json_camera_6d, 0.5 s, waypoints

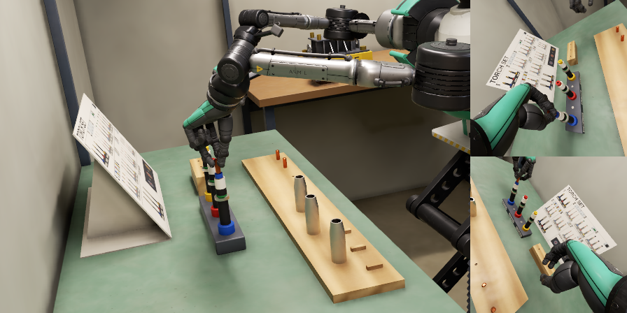R 4 -141 1447, 12 94 33, -74 30 -60, 17, tips 15 31 124, 24 63 126, 6 63 125, -10 40 66, -21 39 59. L -32 6 1077, 12 94 31, 67 15 -73, 0, tips 16 -42 124, 23 -48 124, 6 -57 124, -10 -42 57, -22 -41 52. Base. Camera 519, -12 -94 -32
{"right": {"position": [0.004, -0.141, 1.447], "rotation": [0.660, 0.169, -0.732, -0.741, 0.305, -0.598], "gripper": 0.017, "thumb": [0.015, 0.031, 0.124], "index": [0.024, 0.063, 0.126], "middle": [0.006, 0.063, 0.125], "ring": [-0.010, 0.040, 0.066], "little": [-0.021, 0.039, 0.059]}, "left": {"position": [-0.032, 0.006, 1.077], "rotation": [0.733, -0.292, 0.615, 0.670, 0.152, -0.727], "gripper": 0.000, "thumb": [0.016, -0.042, 0.124], "index": [0.023, -0.048, 0.124], "middle": [0.006, -0.057, 0.124], "ring": [-0.010, -0.042, 0.057], "little": [-0.022, -0.041, 0.052]}, "base": [0.000, 0.000, 0.000]}

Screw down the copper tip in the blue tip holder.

{"right": {"position": [0.004, -0.140, 1.448], "rotation": [0.660, 0.167, -0.732, -0.741, 0.305, -0.598], "gripper": 0.017, "thumb": [0.015, 0.031, 0.124], "index": [0.024, 0.064, 0.126], "middle": [0.006, 0.063, 0.125], "ring": [-0.010, 0.040, 0.065], "little": [-0.021, 0.039, 0.059]}, "left": {"position": [-0.034, 0.006, 1.080], "rotation": [0.958, -0.192, 0.212, 0.260, 0.277, -0.925], "gripper": 0.000, "thumb": [0.015, -0.041, 0.124], "index": [0.023, -0.049, 0.124], "middle": [0.006, -0.058, 0.125], "ring": [-0.011, -0.042, 0.056], "little": [-0.021, -0.041, 0.052]}, "base": [0.000, 0.000, 0.000]}
